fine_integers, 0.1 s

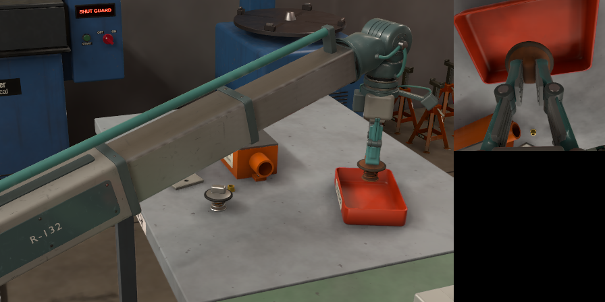R 869 214 109, 0 0 -100, -50 -87 0, 13. Base. Camera 197 -816 635, 31 86 -40, 94 -33 2
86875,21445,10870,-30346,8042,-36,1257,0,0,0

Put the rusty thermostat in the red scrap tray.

86832,21535,9670,-30339,8076,-34,0,-1,3,2
